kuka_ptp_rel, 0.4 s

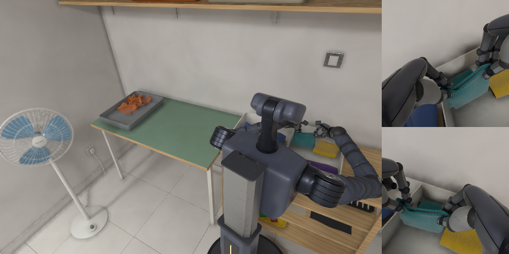R joints 60 25 -61 82 50 -46 46, 667 -3 902, 7 48 -87, 96 21 19, 1, tips 16 35 126, 20 53 126, 3 50 127, -12 47 122, -27 49 109. L joints 46 24 -48 101 13 -76 66, 643 88 901, 28 -22 -93, -95 -21 -24, 0, tips 13 -35 126, 24 -49 125, 6 -51 127, -10 -43 56, -22 -42 51. Torso joints 652. Base. Camera -607 -310 1880, 54 59 -60, 69 -72 -9

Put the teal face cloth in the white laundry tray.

R: PTP_REL {A1 -3.06, A2 1.90, A3 -0.19, A4 3.61, A5 -2.03, A6 -0.08, A7 2.13}
R: GRIP(0.0)
L: PTP_REL {A1 -3.18, A2 0.37, A3 -0.64, A4 2.48, A5 -1.51, A6 -0.60, A7 1.70}
